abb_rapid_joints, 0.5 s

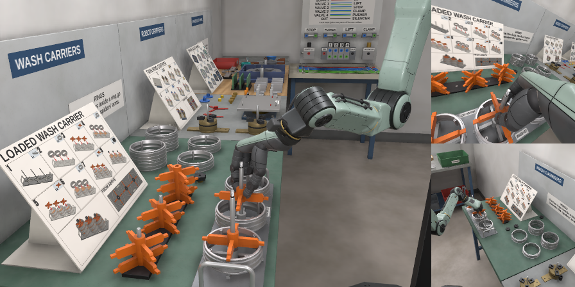R joints -50 12 96 -38 -91 95, 529 334 112, 24 25 -94, 71 -70 0, 8, tips 20 37 149, 21 74 150, 8 54 76, -13 51 67. Torso joints 777. Base. Camera 449 1183 543, 16 -92 -35, -99 -16 -2
MoveAbsJ [-50.0,11.9,96.2,-38.2,-91.0,94.9], vmax, fine, tool0;
g_MoveTo 8.2;
Set_thumb [19.6,36.7,148.5];
Set_index [21.0,74.2,149.8];
Set_middle [8.4,53.8,75.5];
Set_ring [-13.5,51.1,67.2];
Set_torso [776.9];
Set_base [0.0,0.0,0.0];

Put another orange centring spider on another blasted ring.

MoveAbsJ [-50.0,11.1,92.7,-38.3,-87.4,97.7], vmax, fine, tool0;
g_MoveTo 0.0;
Set_thumb [20.5,48.3,145.4];
Set_index [22.9,62.7,146.5];
Set_middle [8.4,53.4,76.2];
Set_ring [-13.5,51.2,67.1];
Set_base [-0.1,0.0,0.0];
